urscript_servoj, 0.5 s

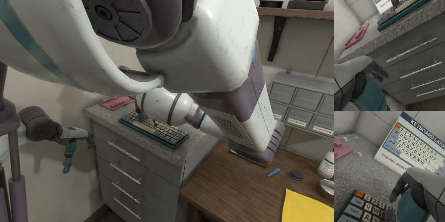R joints 52 26 -78 120 1 -108 93, 532 8 903, 15 -6 -99, 93 -34 16, 9, tips 24 37 132, 26 78 135, 9 55 91. L joints -30 19 -9 137 -5 -60 22, 292 200 782, 2 2 -100, -100 1 -2, 119, tips 22 14 152, 30 -130 154, 6 -130 154. Torso joints 560. Base. Camera -162 -305 1332, 84 28 -47, 35 -93 7
servoj([0.9008, 0.4604, -1.3576, 2.0891, 0.0197, -1.8881, 1.6217]) # right
rq_move(236) # right
set_thumb([0.024, 0.037, 0.132]) # right
set_index([0.026, 0.078, 0.135]) # right
set_middle([0.009, 0.055, 0.091]) # right
servoj([-0.5240, 0.3304, -0.1504, 2.3958, -0.0926, -1.0458, 0.3776]) # left
rq_move(0) # left
set_thumb([0.022, 0.014, 0.152]) # left
set_index([0.030, -0.130, 0.154]) # left
set_middle([0.006, -0.130, 0.154]) # left
set_torso([0.560])
set_base([0.000, 0.000, 0.0000])

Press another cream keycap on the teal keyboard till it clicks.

servoj([0.8809, 0.4603, -1.2513, 2.0988, 0.2155, -1.8947, 1.5866]) # right
rq_move(229) # right
set_thumb([0.024, 0.035, 0.133]) # right
set_index([0.026, 0.079, 0.135]) # right
set_middle([0.009, 0.054, 0.091]) # right
set_thumb([0.021, 0.014, 0.152]) # left
set_base([0.000, 0.000, 0.0001])
